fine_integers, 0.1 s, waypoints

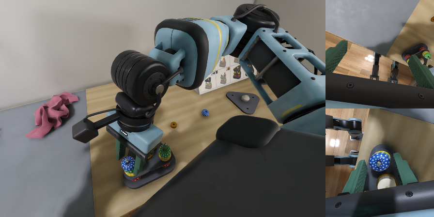R 338 -49 124, -10 36 -93, 96 27 0, 48. L 515 185 388, 0 0 -100, 0 -100 0, 110. Base. Head -38 48. Camera 205 -48 431, 53 -41 -75, -61 -79 0
33786,-4923,12382,-17097,-22423,-3274,4836,51520,18528,38759,31402,15,21,11000,0,0,0,-6614,8409

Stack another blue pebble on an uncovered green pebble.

33859,-5751,14495,-16969,-22443,-3220,4836,51471,18535,38780,31410,14,2,11000,-60,42,-2,-6524,8382
